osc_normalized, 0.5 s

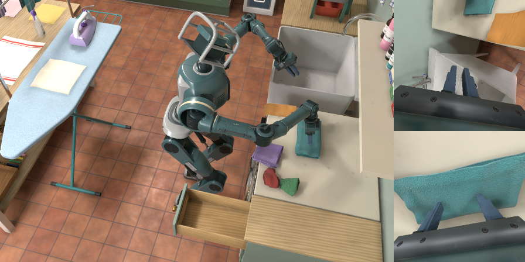R 601 -25 879, 22 -1 -98, -4 100 -2, 72. L 475 252 1030, 70 -3 -72, -72 2 -70, 14. Base. Camera 304 -1331 2458, -14 60 -79, 97 23 0

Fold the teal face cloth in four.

[-0.001, 0.006, -0.072, 0.000, 0.000, 0.000, -0.32, 0.000, 0.000, 0.000, 0.000, 0.000, 0.000, 0.75, 0.000, 0.000, 0.000]
